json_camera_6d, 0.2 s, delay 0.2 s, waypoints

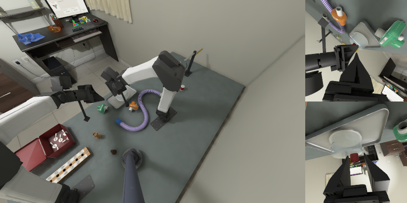R -240 -60 719, -46 1 89, -74 55 -39, 42. L -308 -11 628, 56 -19 80, -81 4 58, 0. Camera 633, 0 -56 -83
{"right": {"position": [-0.240, -0.060, 0.719], "rotation": [0.486, 0.838, 0.249, -0.741, 0.546, -0.392], "gripper": 0.042}, "left": {"position": [-0.308, -0.011, 0.628], "rotation": [0.137, 0.982, 0.130, -0.814, 0.037, 0.580], "gripper": 0.000}}

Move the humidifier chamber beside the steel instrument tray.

{"right": {"position": [-0.235, -0.061, 0.713], "rotation": [0.486, 0.838, 0.249, -0.741, 0.546, -0.392], "gripper": 0.042}, "left": {"position": [-0.309, -0.011, 0.627], "rotation": [0.138, 0.982, 0.130, -0.814, 0.038, 0.579], "gripper": 0.000}}
